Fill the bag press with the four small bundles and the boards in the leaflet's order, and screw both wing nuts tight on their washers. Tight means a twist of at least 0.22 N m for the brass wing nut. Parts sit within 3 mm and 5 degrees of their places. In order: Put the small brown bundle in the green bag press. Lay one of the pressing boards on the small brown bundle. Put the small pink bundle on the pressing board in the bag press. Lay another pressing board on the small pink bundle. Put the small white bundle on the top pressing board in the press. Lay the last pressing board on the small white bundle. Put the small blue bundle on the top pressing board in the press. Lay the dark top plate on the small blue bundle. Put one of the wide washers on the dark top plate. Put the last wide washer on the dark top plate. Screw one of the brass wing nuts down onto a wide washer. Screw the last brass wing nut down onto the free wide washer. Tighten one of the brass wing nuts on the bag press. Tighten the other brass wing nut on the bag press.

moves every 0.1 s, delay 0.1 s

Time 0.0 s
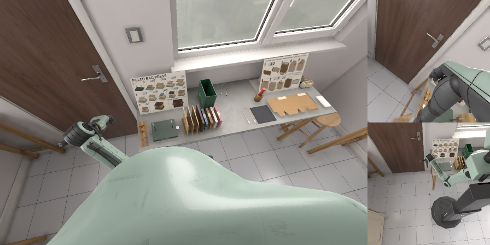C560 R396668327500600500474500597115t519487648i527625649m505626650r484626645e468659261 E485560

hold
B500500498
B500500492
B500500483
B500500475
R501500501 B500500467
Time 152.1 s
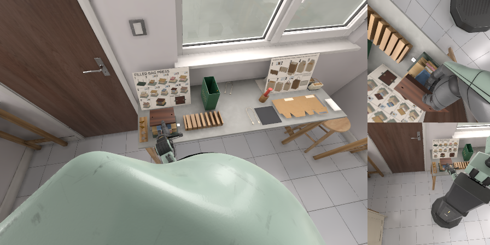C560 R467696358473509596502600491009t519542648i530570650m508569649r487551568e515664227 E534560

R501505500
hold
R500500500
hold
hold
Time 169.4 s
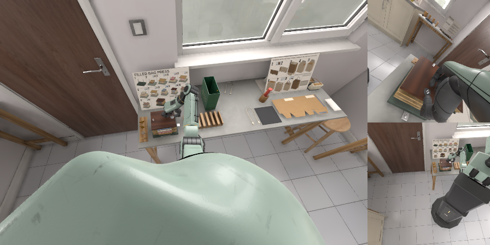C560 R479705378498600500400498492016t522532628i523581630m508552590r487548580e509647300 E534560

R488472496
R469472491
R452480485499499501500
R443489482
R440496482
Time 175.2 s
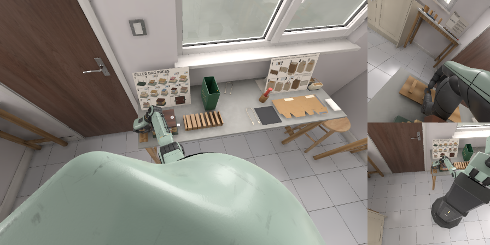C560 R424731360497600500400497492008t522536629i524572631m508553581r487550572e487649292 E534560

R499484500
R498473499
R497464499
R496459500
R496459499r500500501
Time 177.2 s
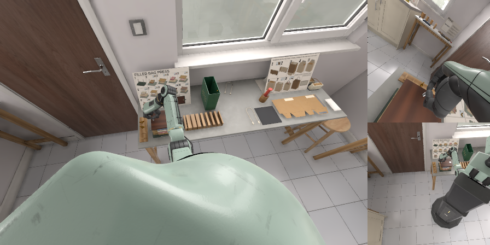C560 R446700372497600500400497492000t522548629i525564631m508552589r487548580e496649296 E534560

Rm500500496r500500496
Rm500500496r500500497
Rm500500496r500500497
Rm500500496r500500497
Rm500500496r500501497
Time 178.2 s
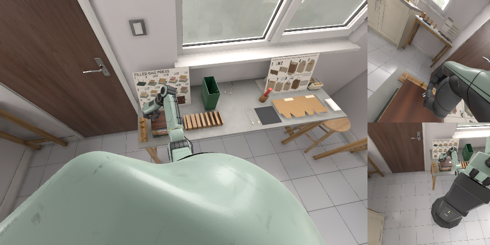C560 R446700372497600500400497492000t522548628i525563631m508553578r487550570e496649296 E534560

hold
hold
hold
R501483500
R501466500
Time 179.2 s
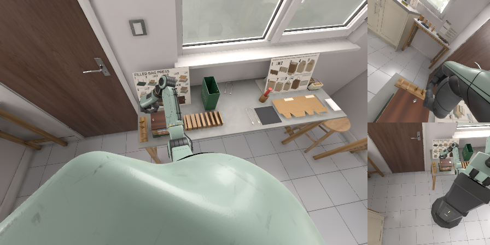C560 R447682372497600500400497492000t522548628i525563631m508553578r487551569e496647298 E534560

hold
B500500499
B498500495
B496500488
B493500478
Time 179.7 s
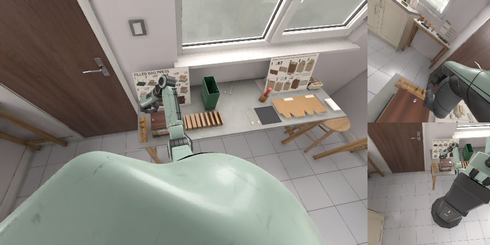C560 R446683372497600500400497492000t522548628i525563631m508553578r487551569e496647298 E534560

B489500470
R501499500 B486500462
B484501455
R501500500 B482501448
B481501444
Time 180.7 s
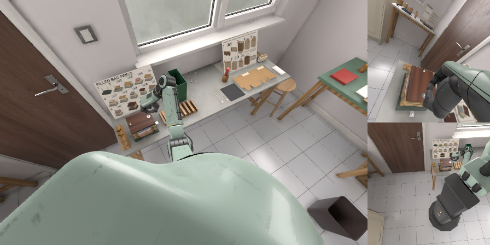C560 R447682372497600500400497492000t522548628i525563631m508553578r487551569e496647298 E534560

B477501438
B479501441
B480501444
B482501449
R499500500 B484501456
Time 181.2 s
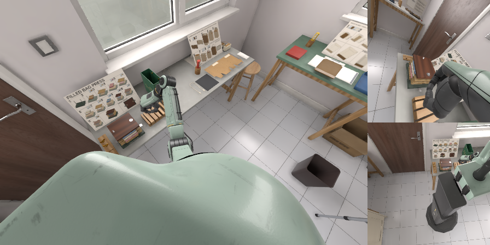C560 R447682372497600500400497492000t522548628i525563631m508553578r487551569e496647298 E534560

B487501463
B490501472
B492501480
B495500488
R499500500 B498500497
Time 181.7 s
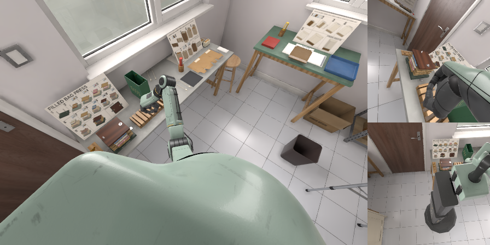C560 R447682372497600500400497492000t522548628i525563631m508553578r487551569e496647298 E534560

B496500503
B489500508
B481500513
B474500517
B467500521
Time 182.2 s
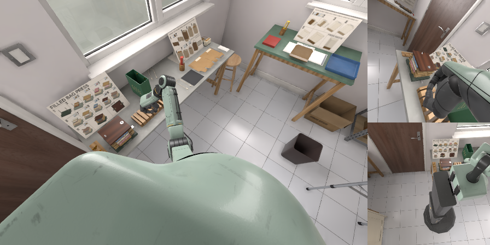C561 R446683371496600499400496492000t522548628i525563631m508553578r487551569e495647297 E534560

R499499499 B461499526
B456499530
B451499531
B447499533
B443498536
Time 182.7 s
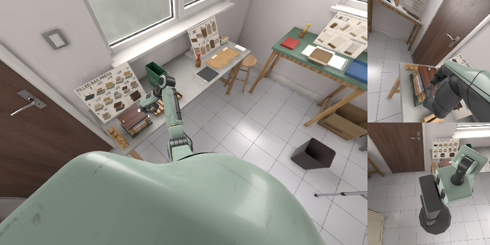C560 R446683371497600499400497492000t522548628i525563631m508553578r487551569e496647297 E534560

R499500499 B440498538
B438498538
B438498538
B438498539
B438498539
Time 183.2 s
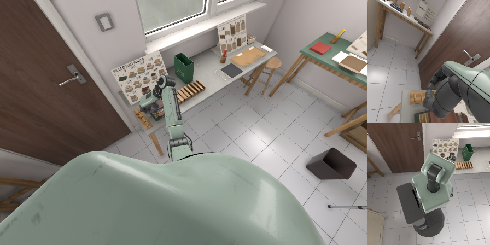C560 R446683372497600500400497492000t522548628i525563631m508553578r487551569e496647298 E534560

B440498538
B442498536
B444498534
B448498532
B454498529
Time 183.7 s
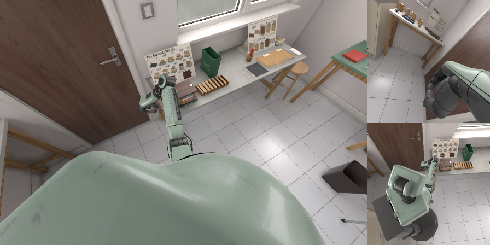C560 R446683372497600500400497492000t522548628i525563631m508553578r487551569e496647298 E534560

B459499525
R502500501 B464499520
B471499518
R502500501 B478499514
B485499508
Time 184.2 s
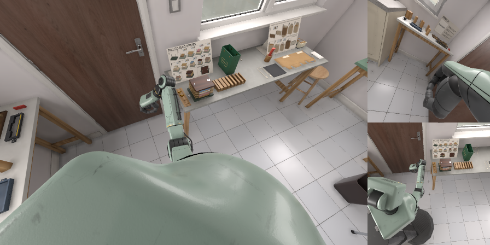C560 R446682372497600500400497492000t522548628i525563631m508553578r487551569e495647298 E534560

B492500504
R501500501 B498500502
B500500507
B500500516
B500500524
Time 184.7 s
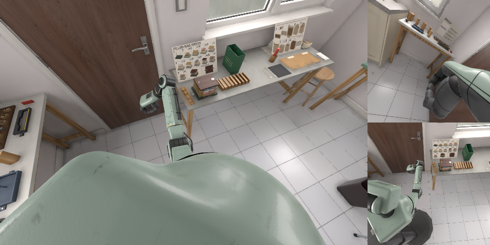C560 R446682372497600500400497492000t522548628i525563631m508553578r487551569e495647298 E534560

R498500499 B500500531
B500500538
B501500545
B501500550
R499500500 B500500555
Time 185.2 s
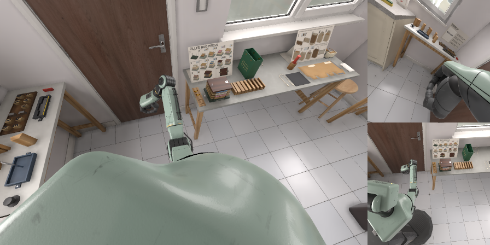C560 R446683372497600500400497492000t522548628i525563631m508553578r487551569e494647298 E534560

B500500559
R499499499 B500500563
B500500564
B500500565
B500500566
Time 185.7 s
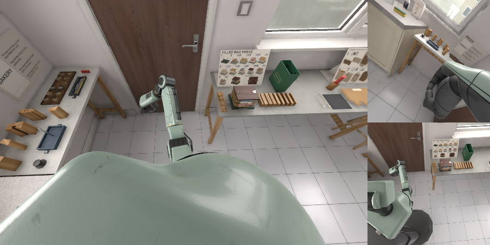C560 R446682372497600500400497492000t522548628i525563631m508553578r487551569e496647298 E534560

B500500566
B500500563
B500500561
B500500557
B500500553
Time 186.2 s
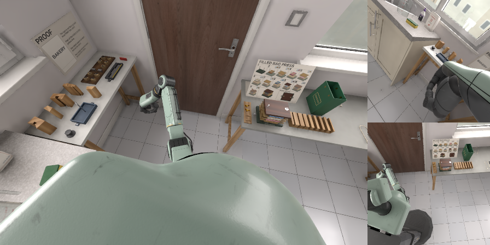C560 R446682372497600500400497492000t522548628i525563631m508553578r487551569e496647298 E534560

B500500547
B500500541
R501500500 B500500535
B500500528
B500500520
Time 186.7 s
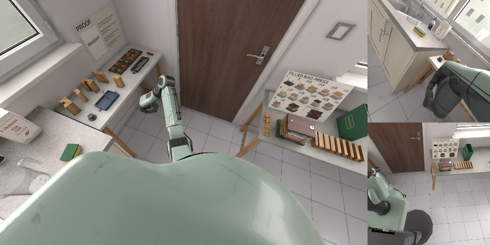C560 R446682372497600500400497492000t522548628i525563631m508553578r487551569e496647298 E534560

R501500500 B500500512
hold
hold
B500500500
R500501500
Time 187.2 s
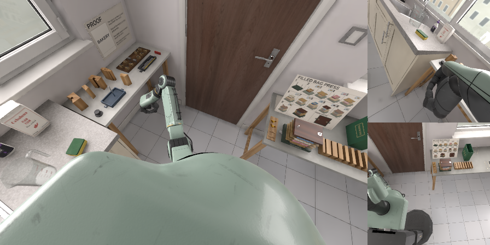C560 R446683372497600500400497492000t522548628i525563631m508553578r487551569e496647298 E534560

R500503500e500503500
R500506500e500507500
R500510500e500511500
R500513500e500514500
R500516500e500517500
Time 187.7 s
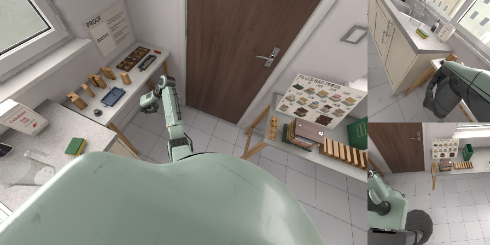C560 R446683372497600500400497492000t522548628i525563631m508553578r487551569e496647298 E534560

R500519500e500519500
R500522500e500520500
R500524500e500521499
R500524500e500521499
R500523500e500521499
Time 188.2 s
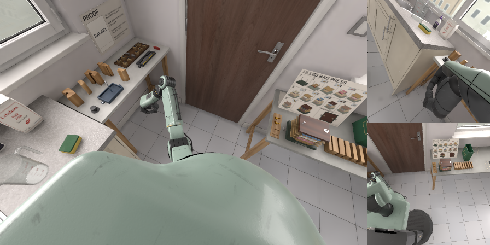C560 R446684372497600500400497492000t522548628i525563631m508553578r487551569e496647298 E534560

R500520500e500520500
R500519499e500520500
R500519499e500520500
R500520500e500520500
R500519500e500520500
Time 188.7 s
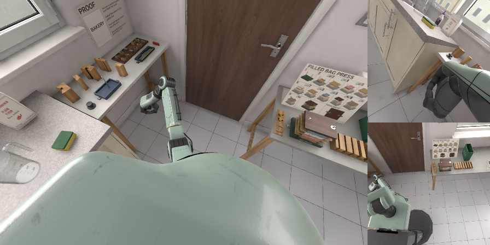C560 R446684372497600500400497492000t522548628i525563631m508553578r487551569e496647298 E534560

R501520500e500520500
R501520500e500520500
R500520500e500520500
R500520500e500520500
R500519500e500520500
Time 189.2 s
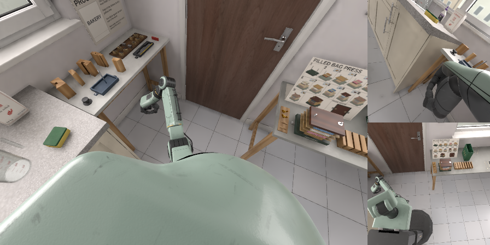C560 R446684372497600500400497492000t522548628i525563631m508553578r487551569e496647298 E534560

R500519500e500520500
R500521500e500520500
R500521500e500520500
R500519500e500520500
R500518500e500520500
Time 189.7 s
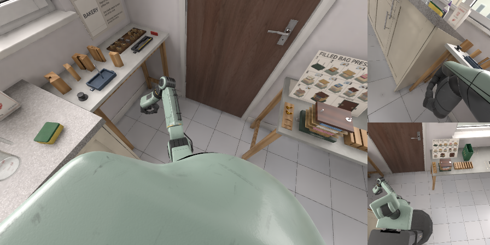C560 R446685372497600500400497492000t522548628i525563631m508553578r487551569e496647298 E534560

R500519500e500520500
R500519500e500520500
R500521500e500520500
R500520500e500520500
R500521499e500520499
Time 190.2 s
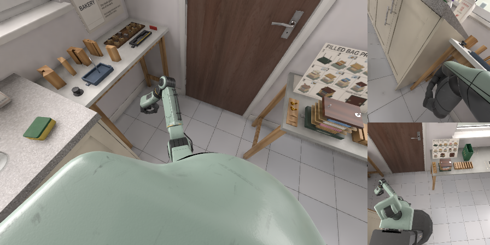C560 R446684372497600500400497492000t522548628i525563631m508553578r487551569e496647298 E534560

R500520499e500520499
R500518500e500520500
R500518500e500520501
R500520500e500520500
R500520500e500520500
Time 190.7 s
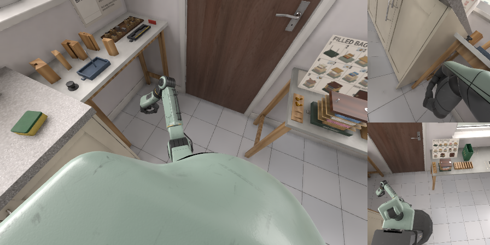C560 R446684372497600500400497492000t522548628i525563631m508553578r487551569e496647298 E534560

R500519500e500520500
R500520500e500520500
R500521500e500520500
R500520500e500520500
R500519500e500520500
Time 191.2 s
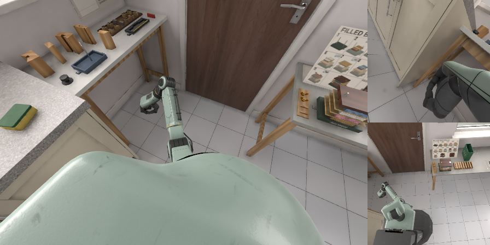C560 R446684372497600500400497492000t522548628i525563631m508553578r487551569e496647298 E534560

R501520500e500520500
R501519500e500520500
R500518500e500520500
R500516500e500520501
R500513500e500518501
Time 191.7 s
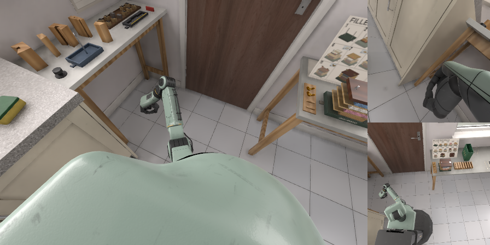C560 R446684372497600500400497492000t522548628i525563631m508553578r487551569e496647298 E534560

R500510500e500512501
R500506500e500506500
R500503500e500503500
hold
hold
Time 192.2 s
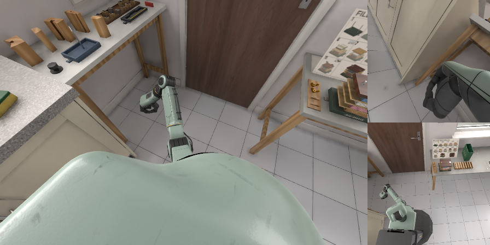C560 R446682372497600500400497492000t522548628i525563631m508553578r487551569e496647298 E534560

hold
R500502500
R500506500e500505500
R500510500e500511500
R500514500e500515500
R500518500e500518500
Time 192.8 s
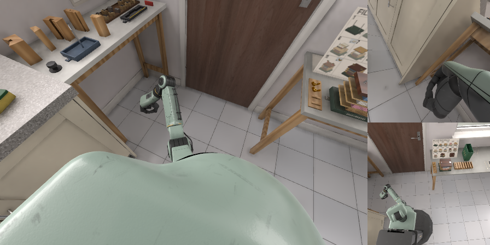C560 R446683372497600500400497492000t522548628i525563631m508553578r487551569e496648298 E534560

R500522500e500520499
R500525500e500521499
R500524500e500521499
R500522499e500521499
R500520499e500520500
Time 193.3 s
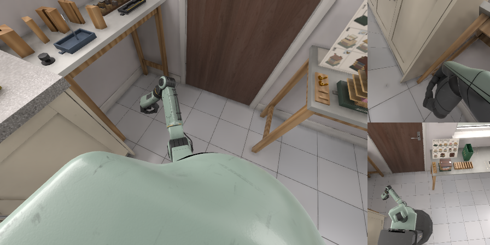C560 R446684372497600500400497492000t522548628i525563631m508553578r487551569e496647298 E534560

R500520500e500520500
R500520500e500520500
R500519500e500520500
R500520500e500520500
R500520500e500520500
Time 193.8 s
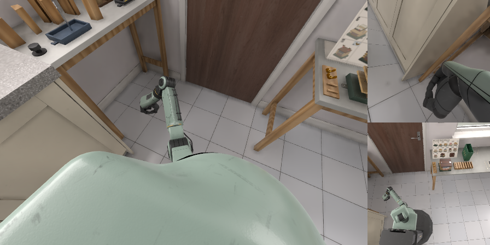C560 R446684372497600500400497492000t522548628i525563631m508553578r487551569e496647298 E534560

R500521500e500520500
R500520500e500520500
R500519500e500520500
R500519500e500520500
R500519500e500520500
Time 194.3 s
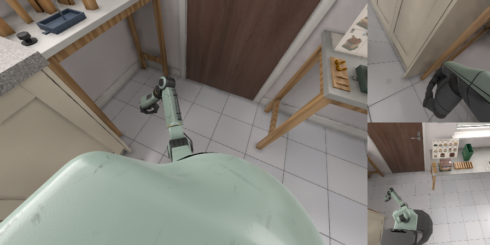C560 R446684372497600500400497492000t522548628i525563631m508553578r487551569e496647298 E534560

R500520500e500520500
R500520500e500520500
R500520500e500520500
R500519500e500520500
R500519500e500520500
